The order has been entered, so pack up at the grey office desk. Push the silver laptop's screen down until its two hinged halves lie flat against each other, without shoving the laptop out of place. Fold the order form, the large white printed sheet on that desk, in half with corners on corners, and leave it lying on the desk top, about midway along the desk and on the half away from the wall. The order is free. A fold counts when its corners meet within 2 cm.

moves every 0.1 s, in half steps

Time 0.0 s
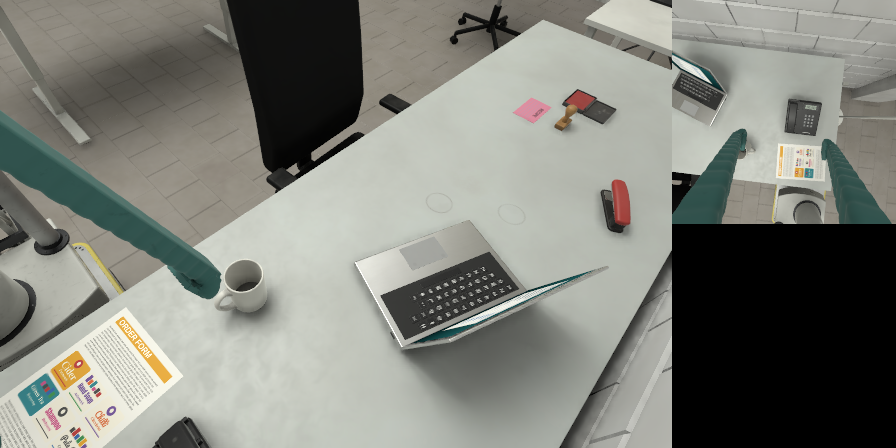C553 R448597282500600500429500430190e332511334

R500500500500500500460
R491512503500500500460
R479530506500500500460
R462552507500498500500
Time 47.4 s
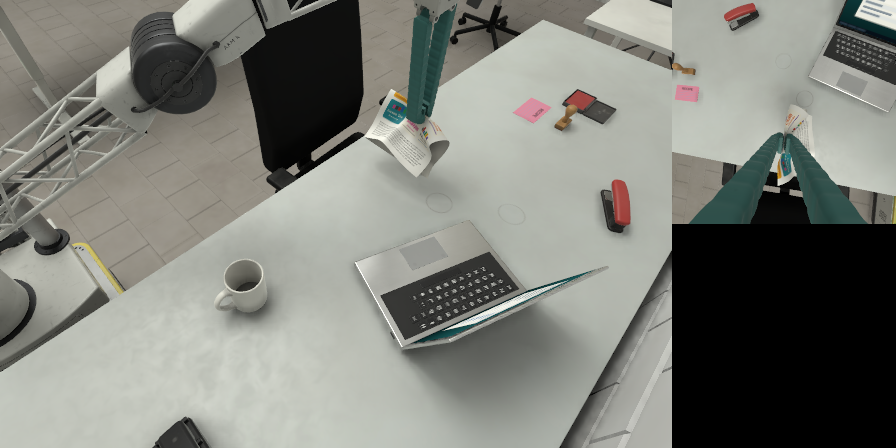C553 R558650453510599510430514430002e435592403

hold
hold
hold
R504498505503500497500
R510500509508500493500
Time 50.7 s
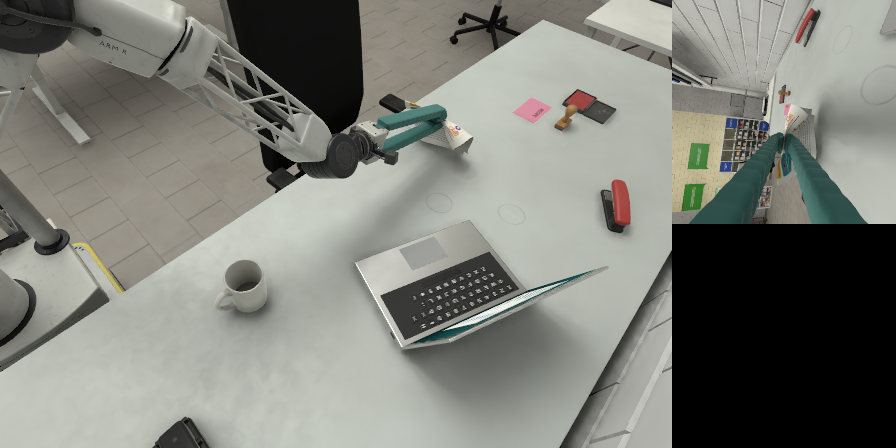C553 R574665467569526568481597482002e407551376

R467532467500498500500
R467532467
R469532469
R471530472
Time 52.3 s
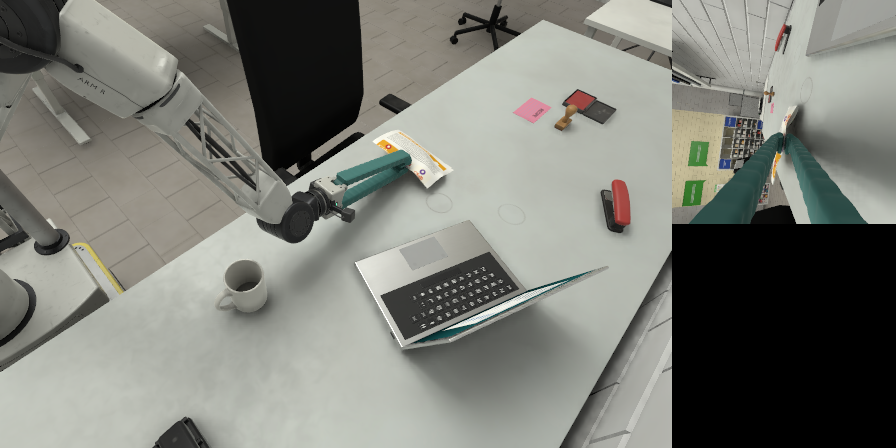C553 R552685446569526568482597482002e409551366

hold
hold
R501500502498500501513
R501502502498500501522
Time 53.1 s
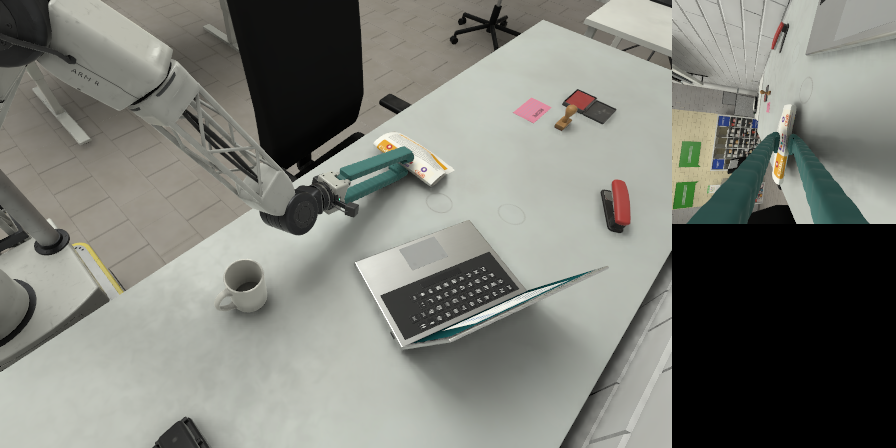C553 R553685446567531567478595478026e407549366

R505490507488500513500
R505492507485500516525
R507494508481500518500
R507496508479502518523
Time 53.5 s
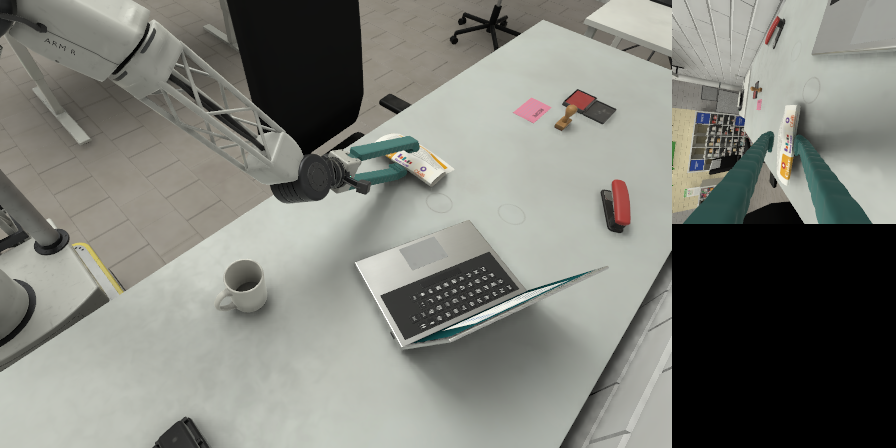C553 R555683449562546563467589467056e400544368

R507500508481502518500
R505502507483502517500
R507502506485502516512
R507498506486502514500
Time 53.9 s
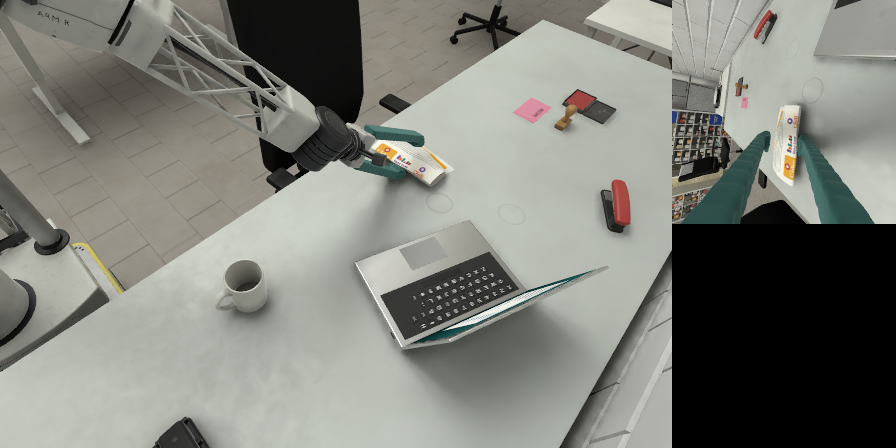C553 R556683450556560557457580458071e396541371

R507498506487502511500
R507498506489502510510
R508496505487502511500
R507498506486500514500
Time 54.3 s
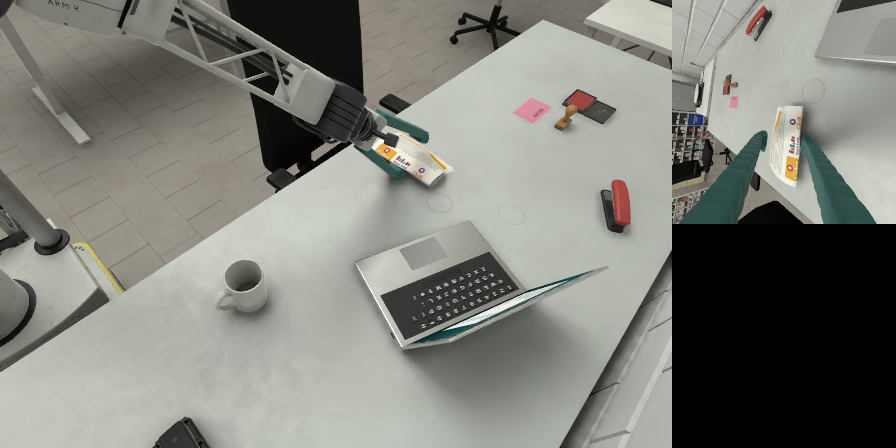C553 R558683451550571550449570450087e397542375

R504498505486500514504
R503498501486500514500
R499498496487500511500
R495502491489500510500
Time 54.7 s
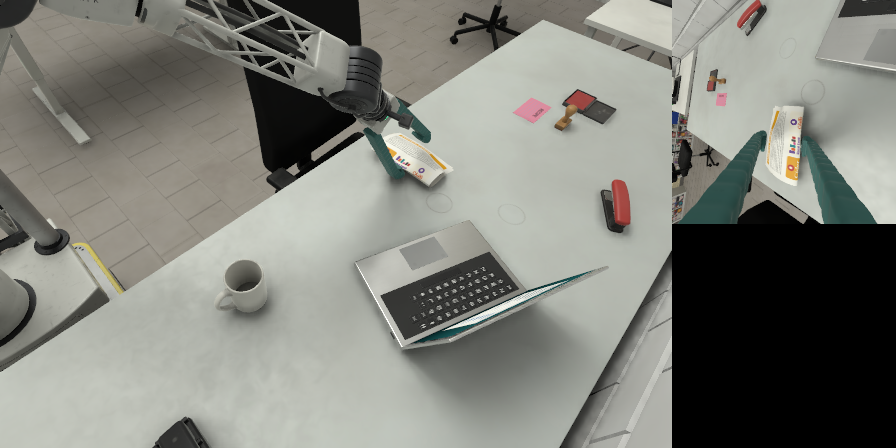C553 R558682451542580543443560443091e399544378

R486502486492502507500
R482500481495502504500
R478494480497500503500
R480488480495500504500
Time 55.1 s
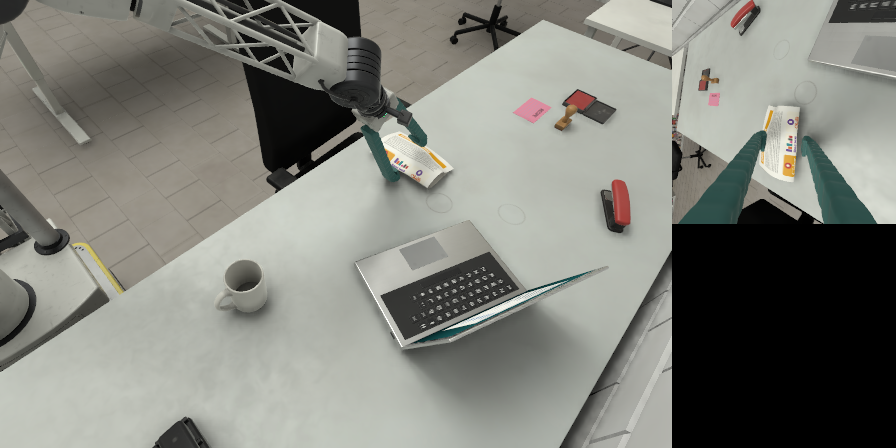C553 R554682447540583540441556442091e398543378

R481476483495500504500
R486458486495500504500
R492450490
R496450495497500503500
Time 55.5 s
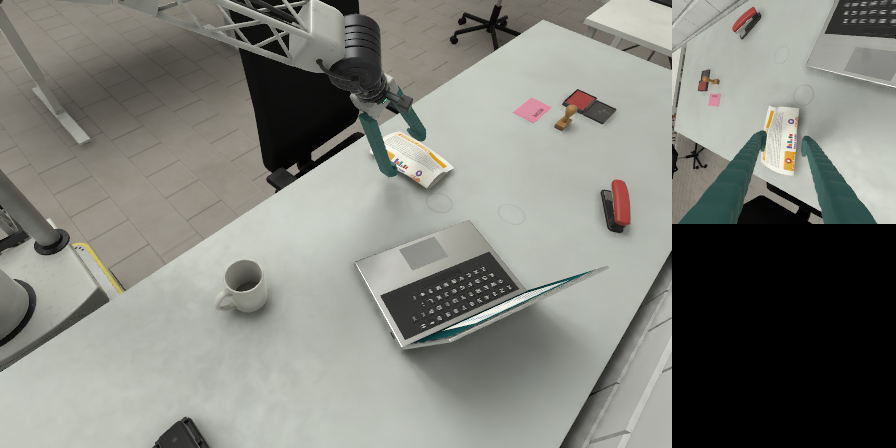C553 R552674445538585537440553441091e394540377

R497460499498500505500
R498476501497500503500
hold
hold
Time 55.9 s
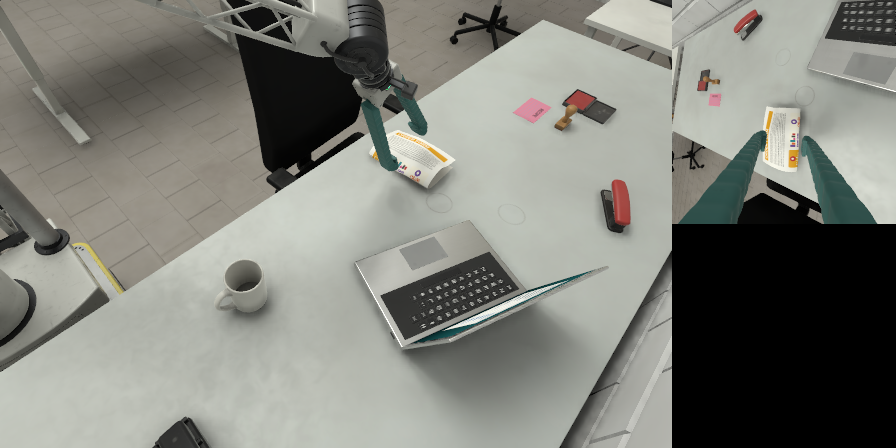C553 R551670445537586536439551440091e394540378

hold
hold
hold
hold
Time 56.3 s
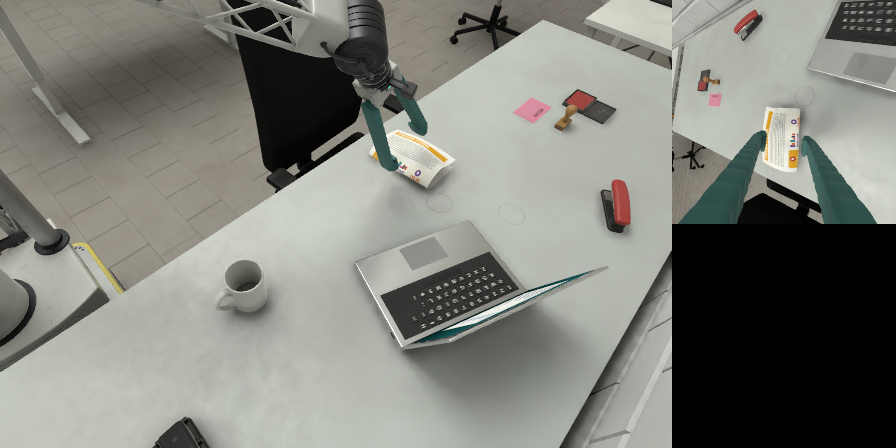C553 R551670445537586536439551440091e394540378

R502498499
hold
hold
R500500500
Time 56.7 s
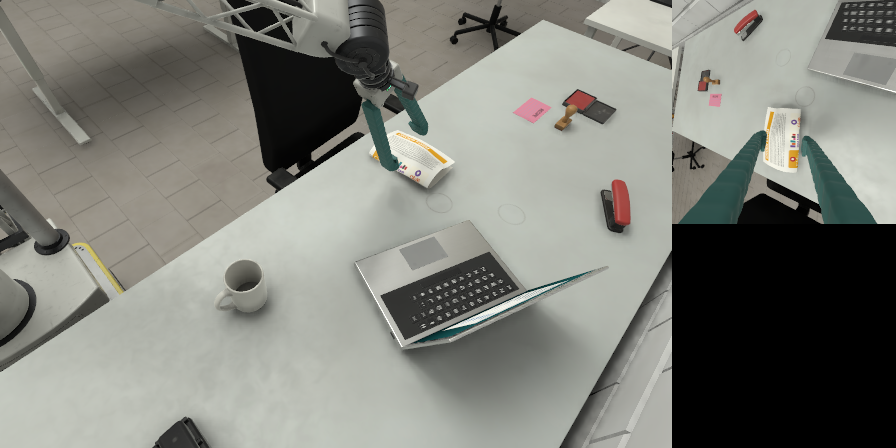C553 R552670445537586536439551440091e394540378

hold
R500500500500500500460
R500500500501504502460
R503500497499512504460
R505500496501520508500
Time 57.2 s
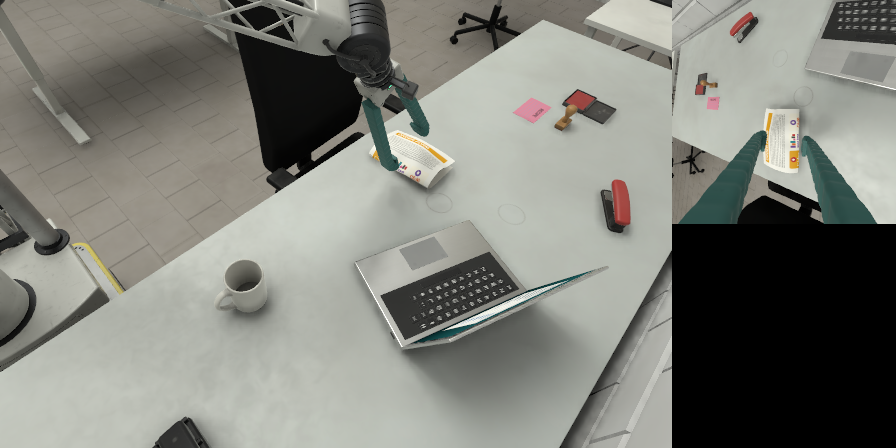C553 R552670445537587534435550443089e394541378

R507502495500528511500
R508504493498532513460
R510502492498534513460
R510500492498534513460
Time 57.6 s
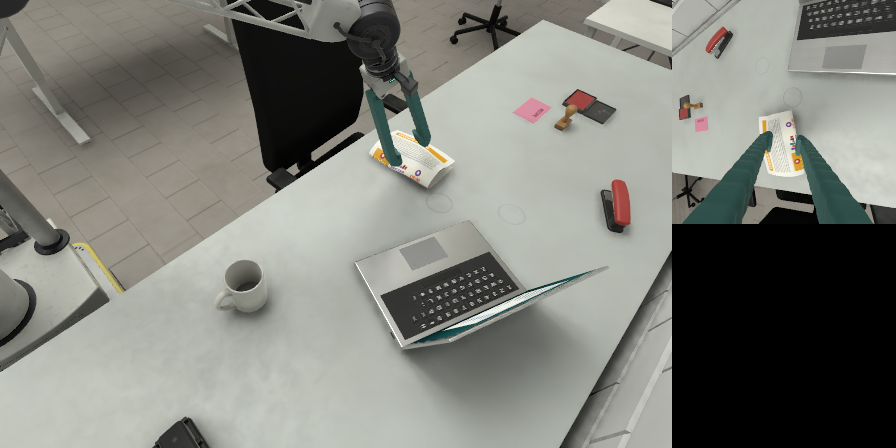C553 R554671443535590526419543460055e397543382

R509500495498534513468
R509502495498536513500
R510504492498536513500
R510500492498534513500
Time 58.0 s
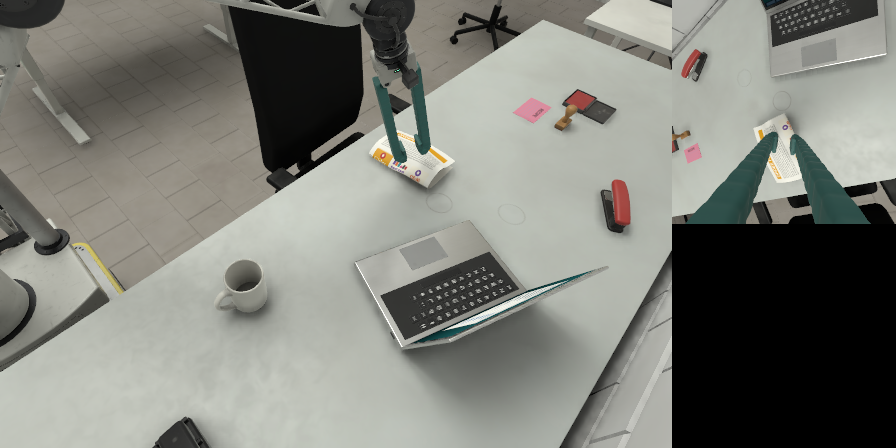C553 R556671442531594517408534482028e402548386

R510504492498534513500
R509504495498534513500
R509502495498534513500
R509504495498534513500
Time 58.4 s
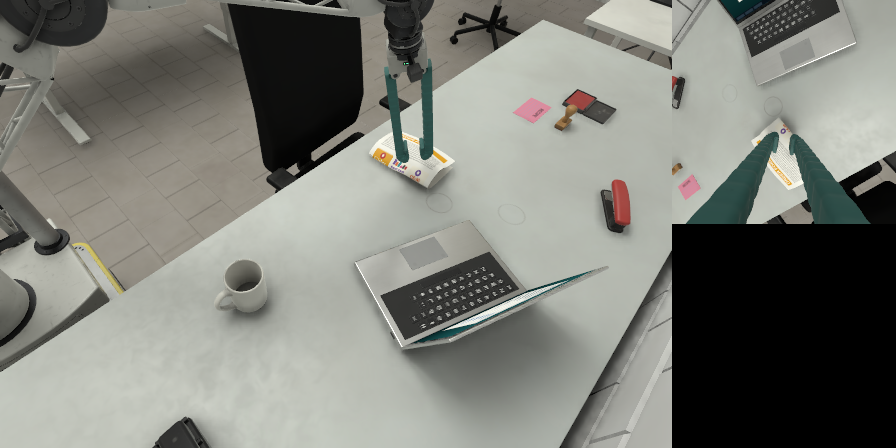C553 R558672441525596510403524505028e409556390

R509502495499536515500
R508502493499536515500
R510504492498534513500
R511504494498534513500
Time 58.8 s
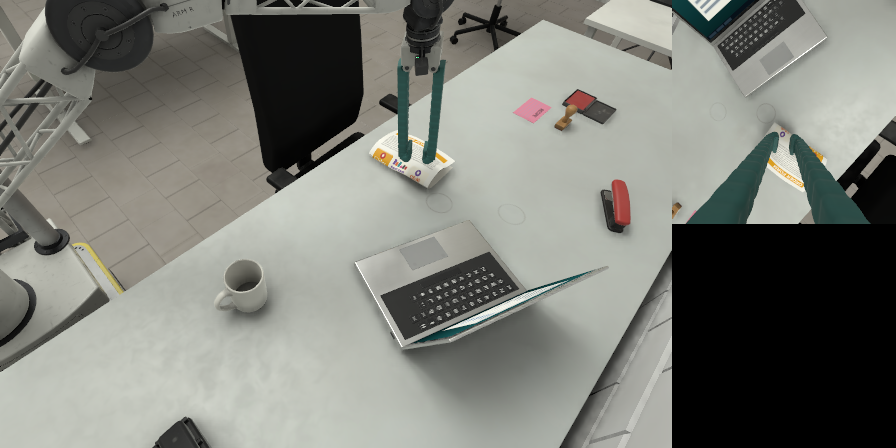C553 R560672440516599504406514530028e419567394

R511504494499534515500
R510508492499534515500
R508508493498534513500
R509510495498532513500
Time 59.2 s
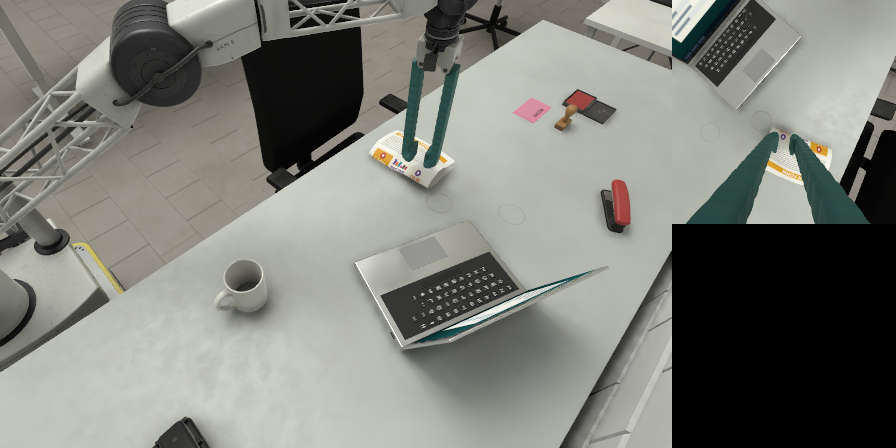C553 R562673438507600501415506552028e432585398

R507512495500528513500
R504518494500522511500
R501522496499516509500
R499534498498510507500
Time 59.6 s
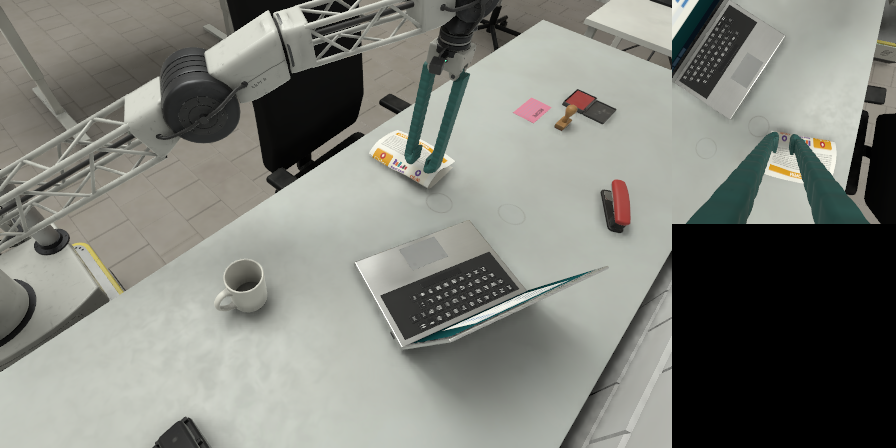C553 R564677438501600500424501564028e443605400

R497542499499506504500
R496538499
R497536497
R500536500
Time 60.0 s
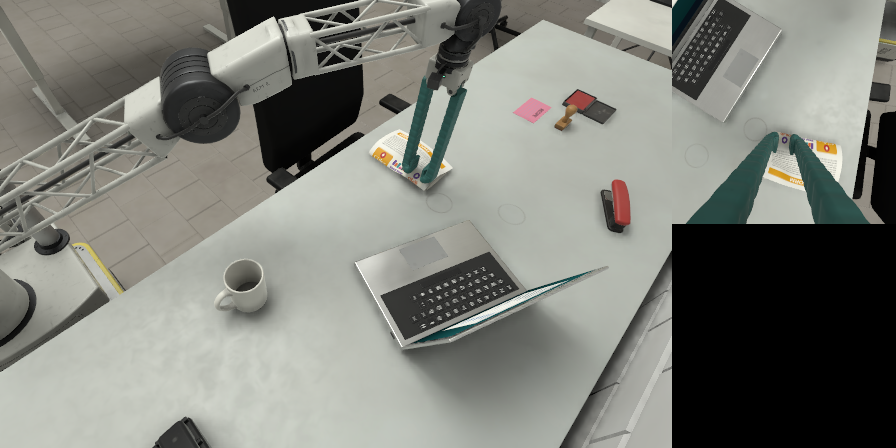C553 R563685437499600500425500566028e443605400

R498530501
R500520500
R500514500
R500514500
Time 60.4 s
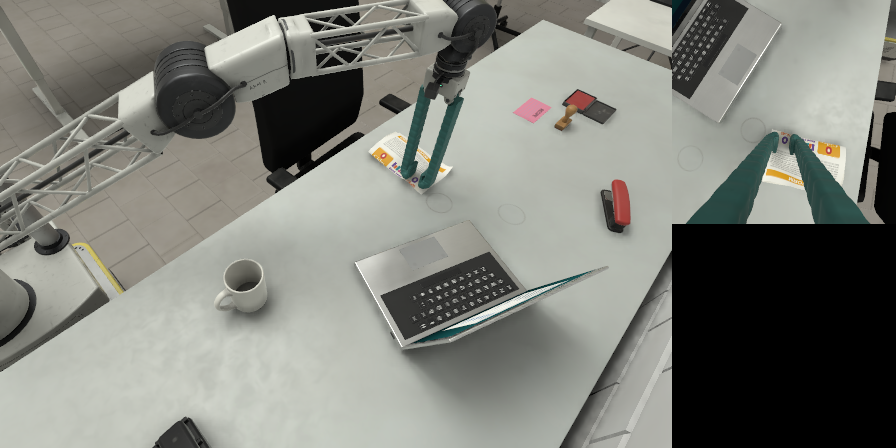C553 R563690437499600500425499566028e442602399

R500514500
R500514500
R500510500
hold
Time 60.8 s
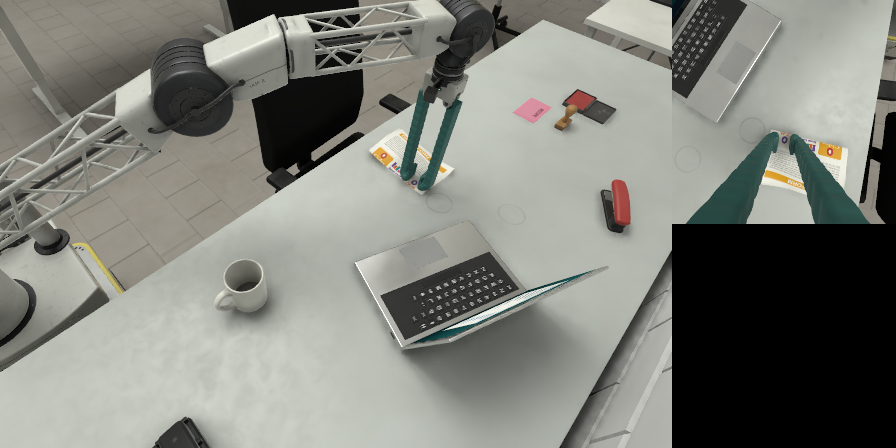C553 R563692438500600500425500566028e441601399

hold
hold
hold
hold
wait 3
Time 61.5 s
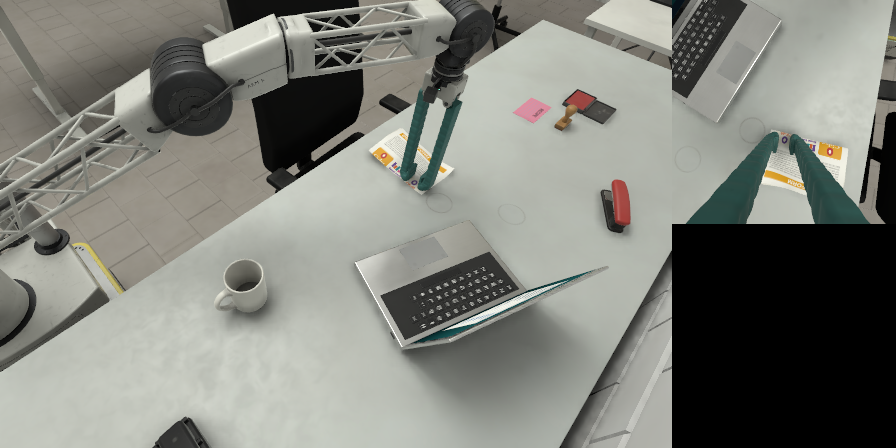C553 R563692438500600500425500566028e441600399

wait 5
R499504498
R499506498
R500508500
R500510500
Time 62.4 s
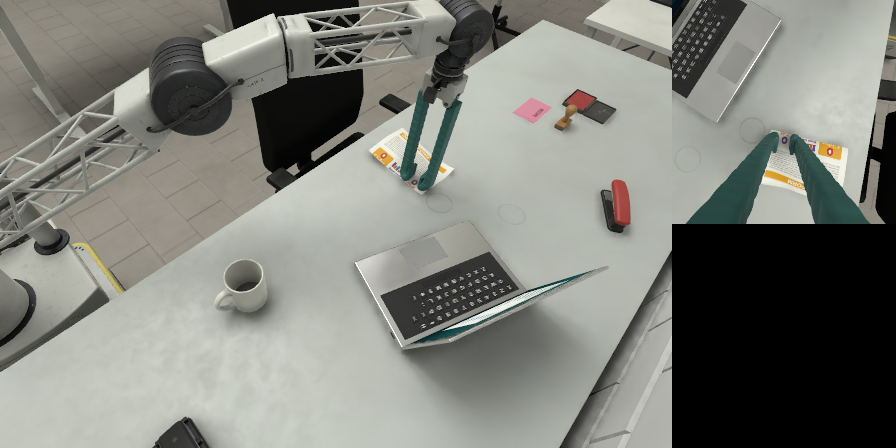C553 R563692438500600501425500566028e441600399

hold
hold
hold
hold
R500504500
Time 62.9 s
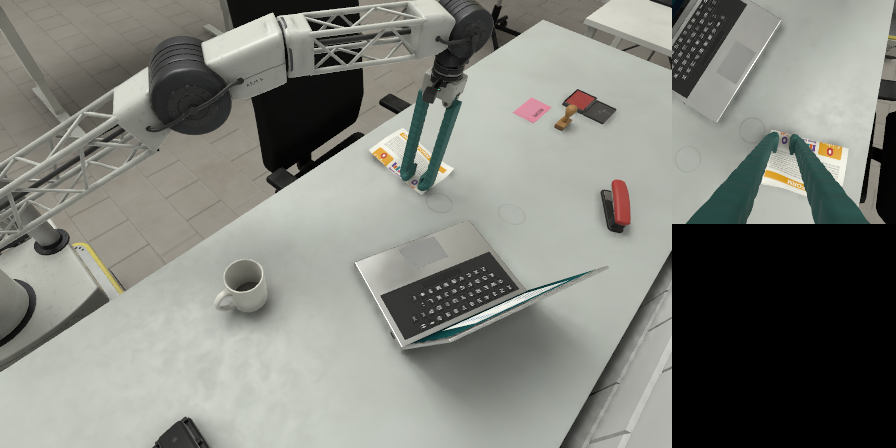C553 R563692438500600500425500566028e441600399

R500498500
R499494498
R499488498
R500484500
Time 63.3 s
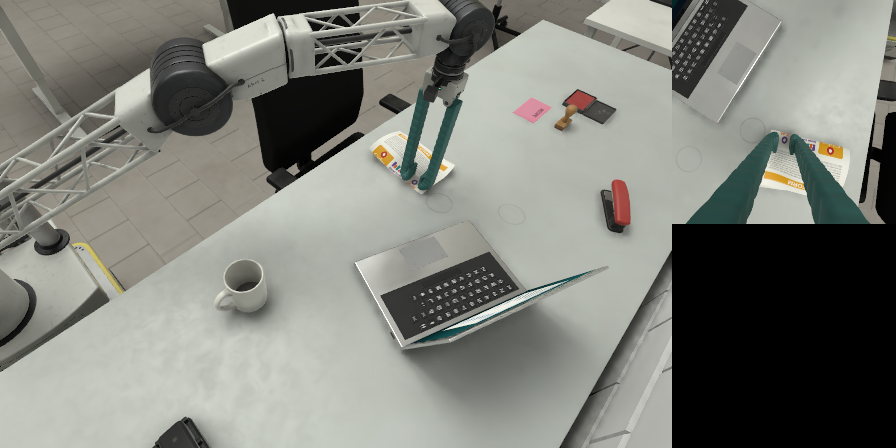C553 R563691437500600500425500566028e441601399

R500482500
R500474500
R499462498
R497454499
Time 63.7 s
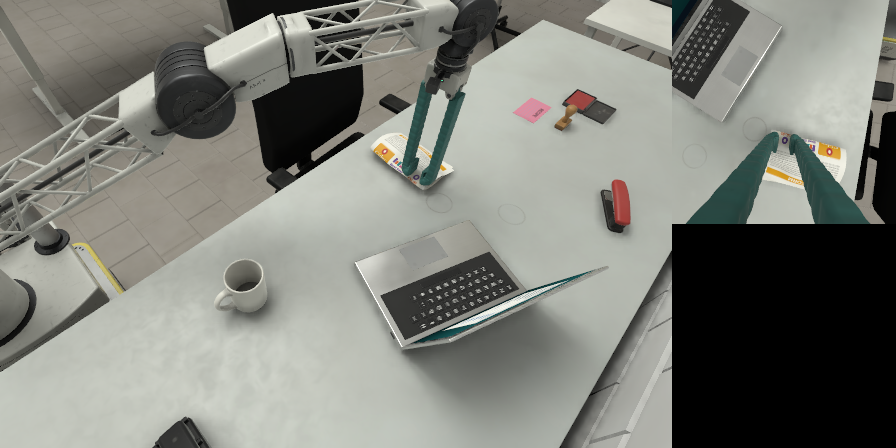C553 R563686437500600500425500566028e442603399

R500450500
R500454500
R496468499e536592512
R490484497e524566508
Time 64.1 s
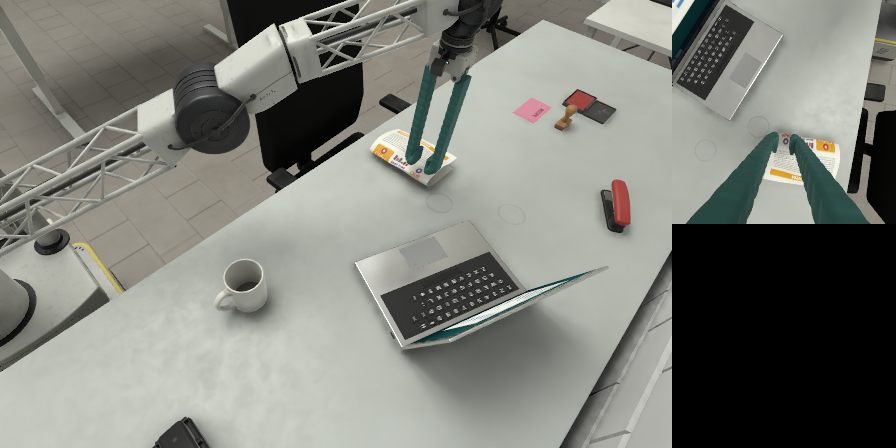C553 R564677438501600500425500566028e447614401

Re512534504
hold
hold
hold
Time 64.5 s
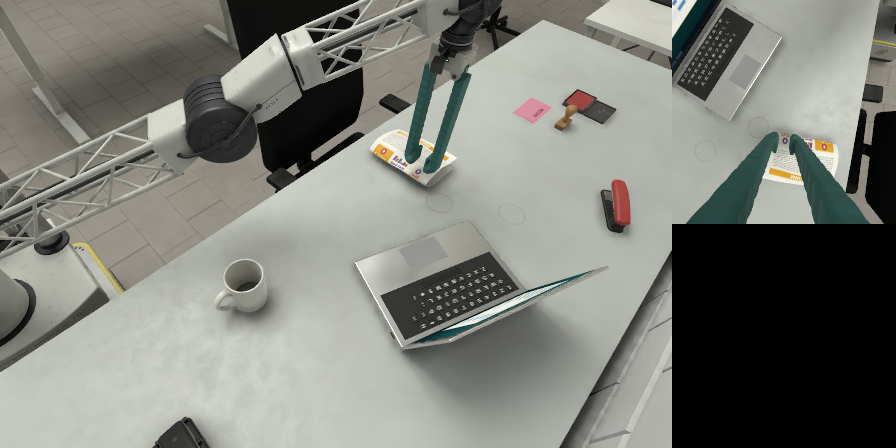C553 R563676437500600500425500566028e449619402

R497500499
hold
hold
hold
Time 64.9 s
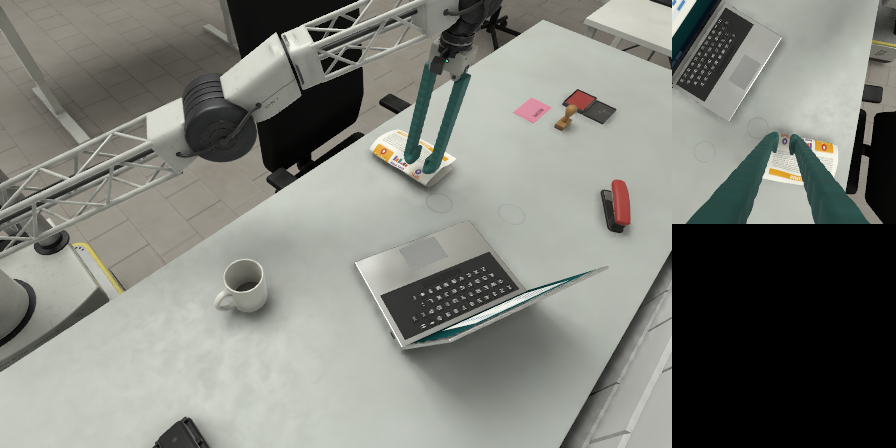C553 R563676437500600500425500566028e449618401

hold
hold
R496498506e475446496
R488500513e454402496
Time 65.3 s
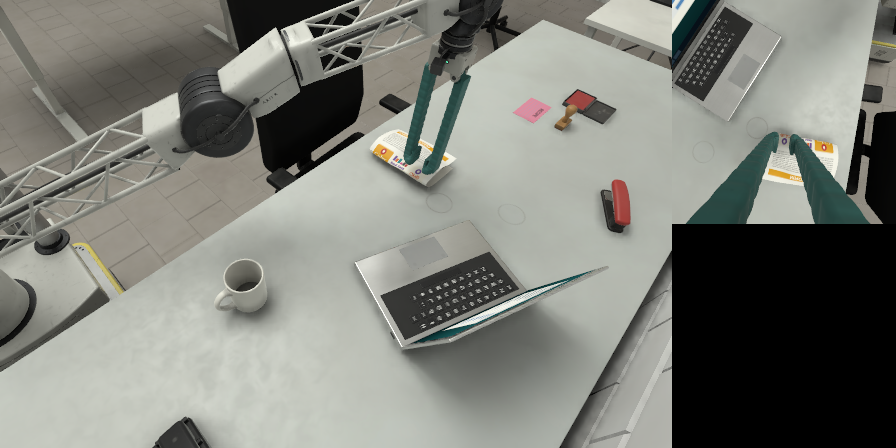C553 R562677438499600500425499566028e447615401

R480496516499502498500e452402498
R484500514
R485500516
R476498522501502497500
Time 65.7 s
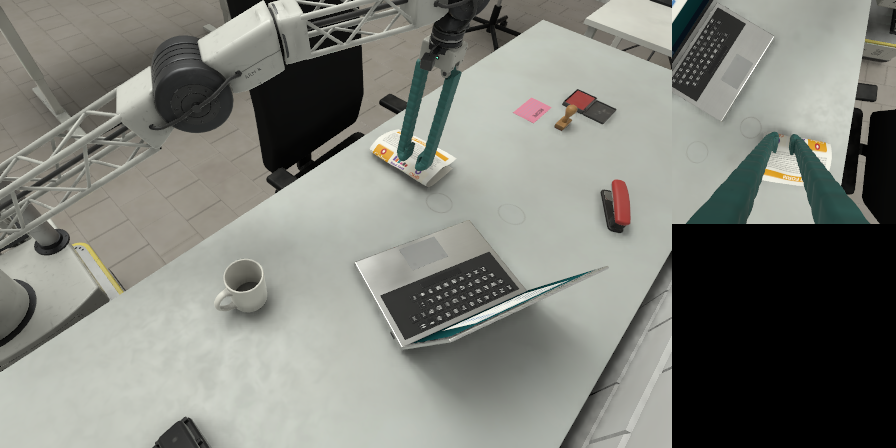C553 R558677442500600499425500566028e440601402

R460502536502504499500
R447504547502506499500
R442506551
R441504549501504497500
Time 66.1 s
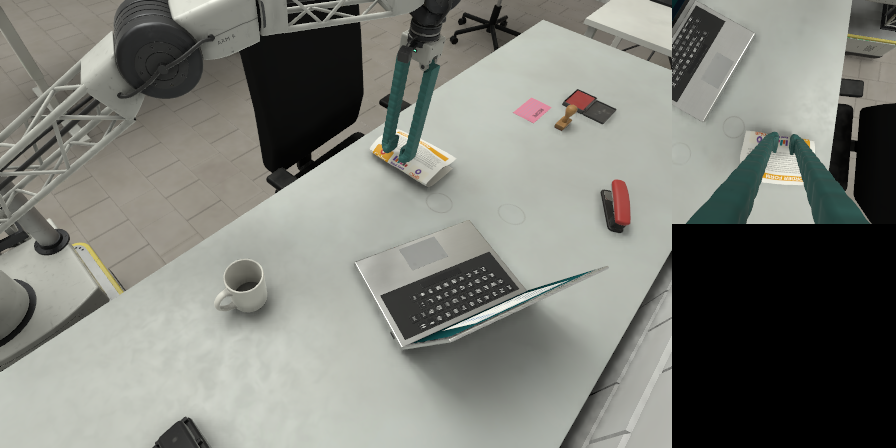C553 R548679451500600500427500569028e430586405

R447506547501506497500
R456512537
R472524521501502502500
R482530509501502502500
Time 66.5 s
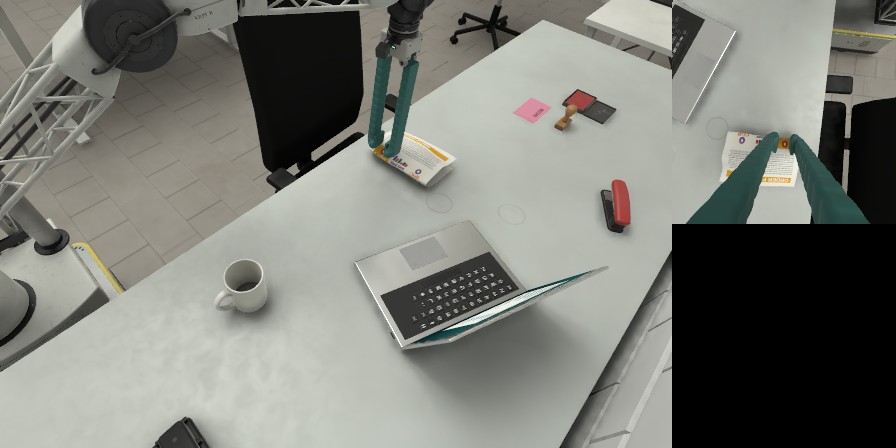C553 R540683458500600499429500571028e421576408

R490540502
R492534496
R499530496
R499524498
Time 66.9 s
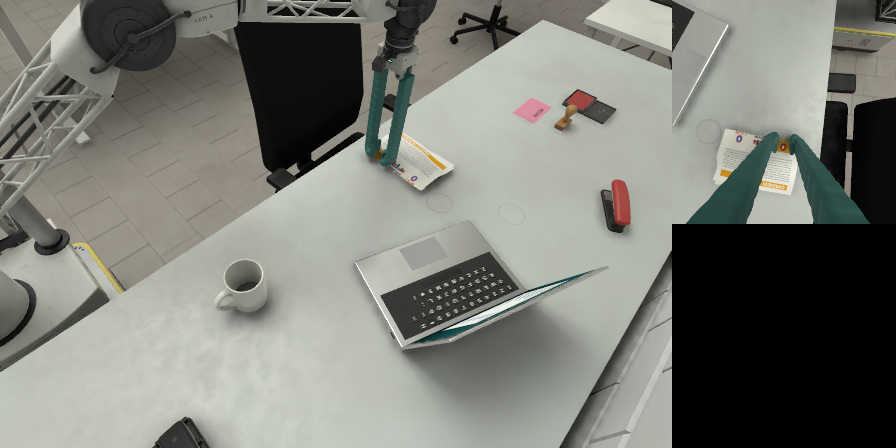C553 R539690457500600500430500571028e421575407

R499518498
R497516499
R498516501
R500512500
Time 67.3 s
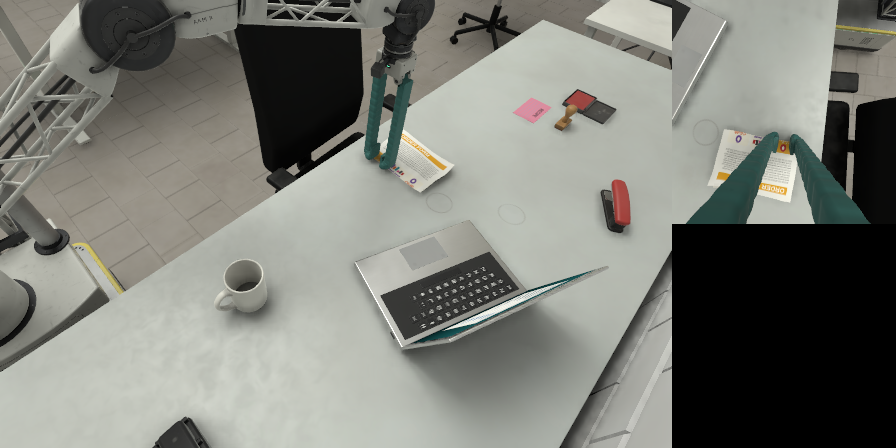C553 R539692457500600500430500571028e421575407

R500512500
hold
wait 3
R500508500
R500500500
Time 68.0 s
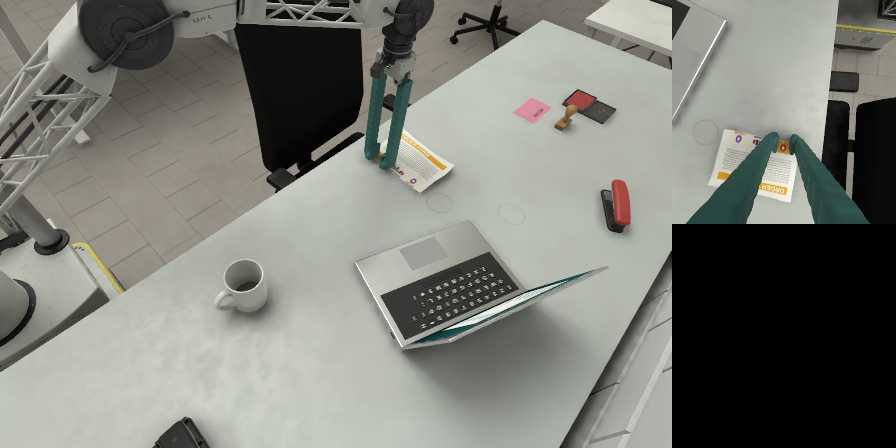C553 R539692457500600500430500571028e420575407

R500492500
R500484500
R500478500
R501472502
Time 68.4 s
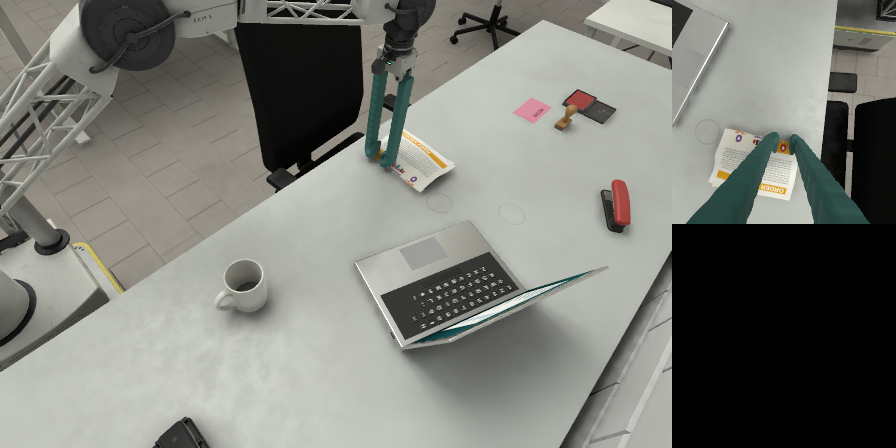C553 R539690457500600500430500571028e421575407

R501468502
R503460503
R503456503
R503458503
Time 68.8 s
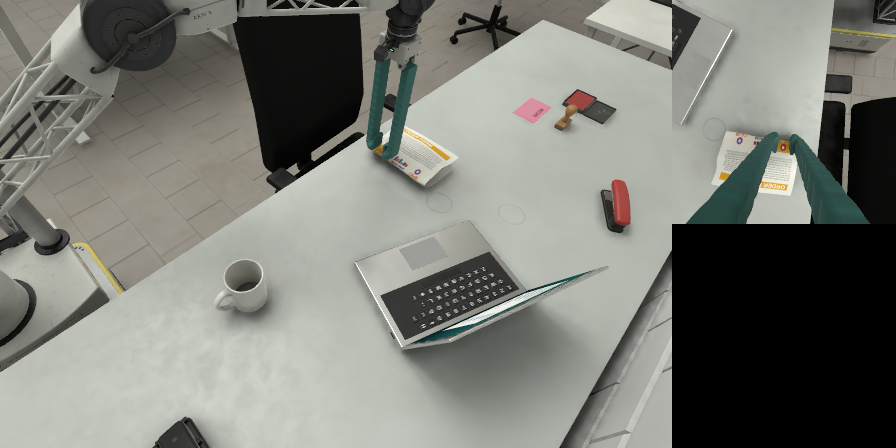C553 R539682458500600500430500571028e421575408

R501470504
R501486502
hold
R499498498
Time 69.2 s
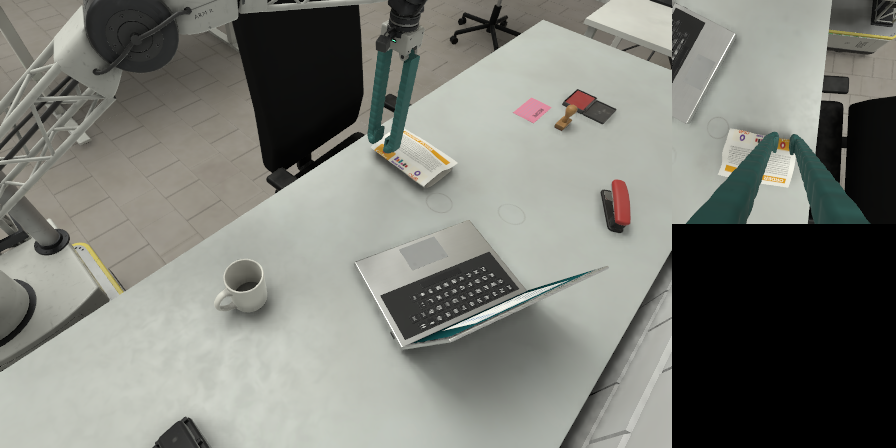C553 R540678459500600500430500571028e421576408

hold
hold
R500500500
hold
hold
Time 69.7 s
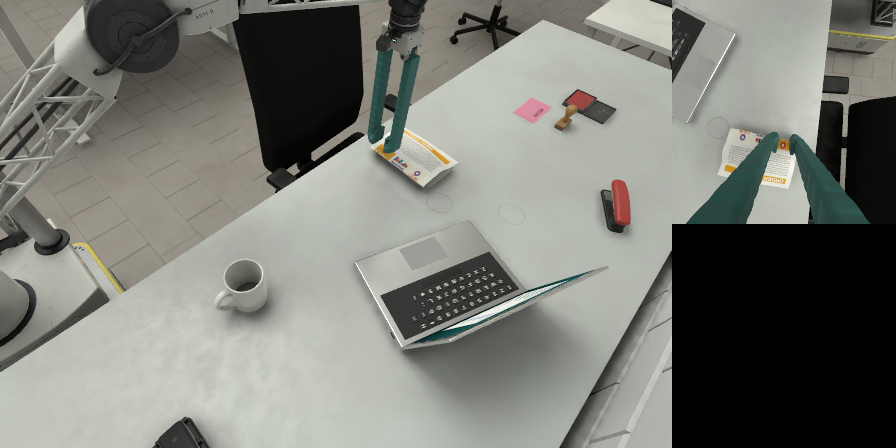C553 R540678458500600500430500571028e422576408

hold
hold
hold
R510502488500502500540
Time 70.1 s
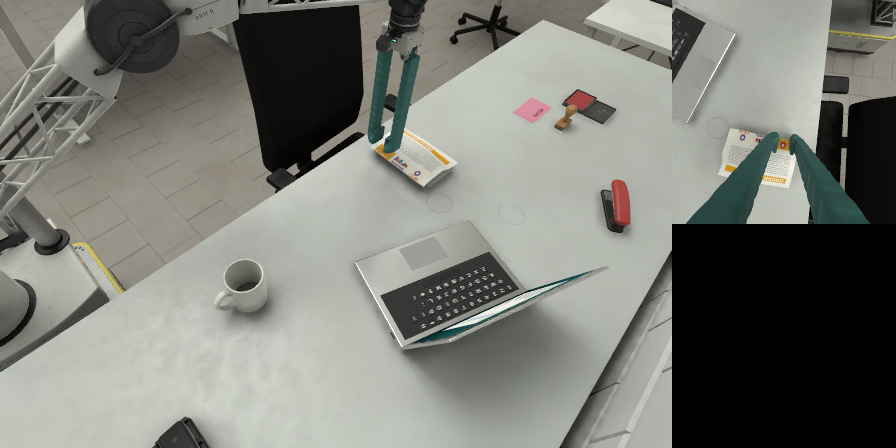C553 R540678458500600500430500571028e422576408

R521504477500504500540
R530508470500504500540
R528506473500504500540
R528506471500506500540
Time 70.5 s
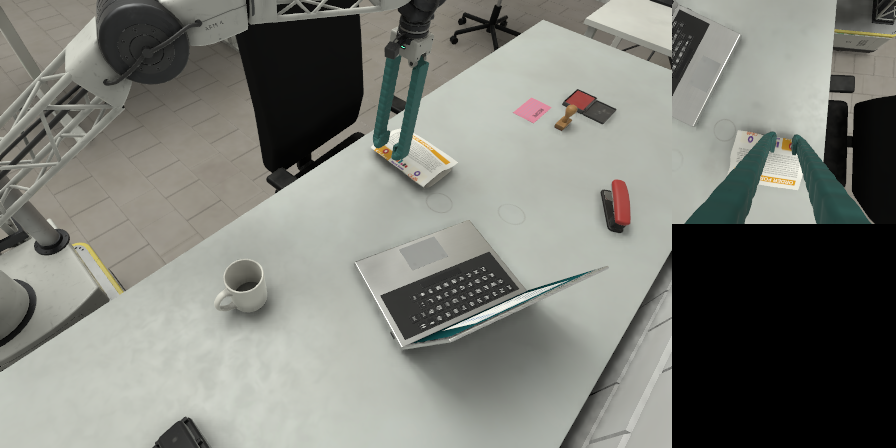C553 R544679454500600500431500573040e426581406

R526508471500506500540
R525512474499504498540
R520514480499504498540
R512520487499502498537
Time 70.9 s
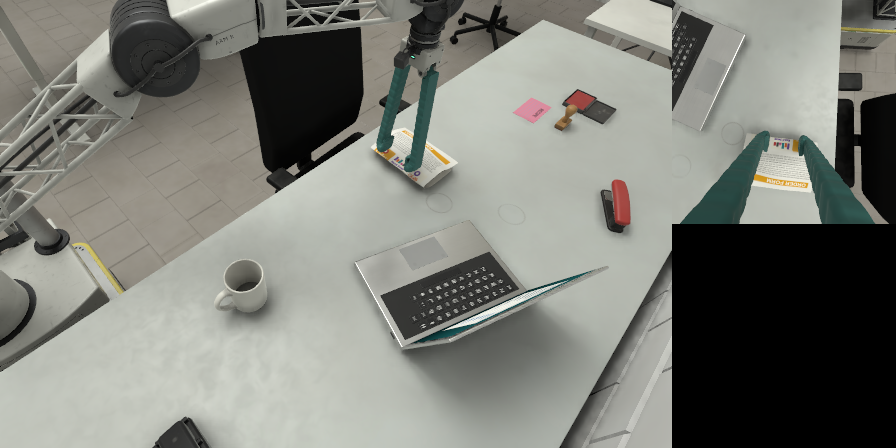C553 R550682448500600500434500575080e430585404

R506526493
R498528494500500500500
R493526494
R493524492
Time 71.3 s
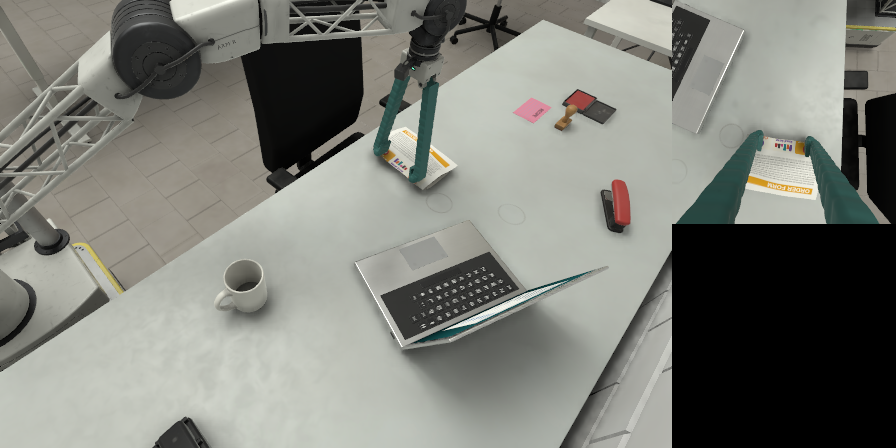C553 R550688447500600500435500576108e430584403

R491522493
R494520496
R495514498
R499512498
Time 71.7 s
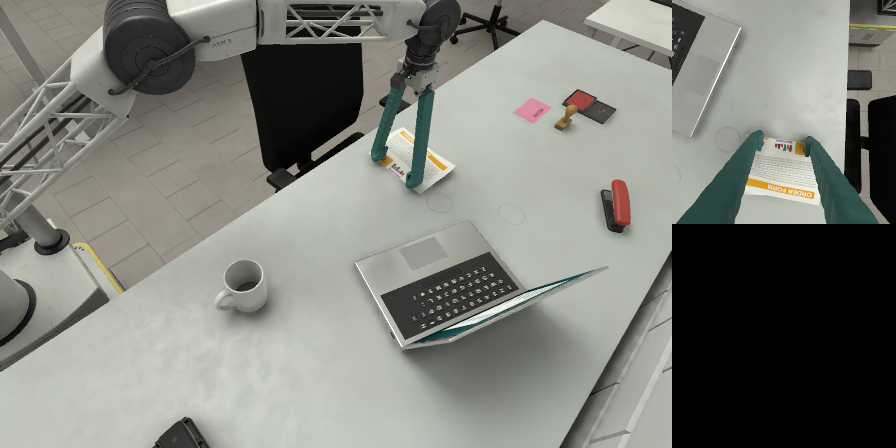C553 R549692446500600500435500576108e428582402

R499512498
R500514500
R500516500
hold
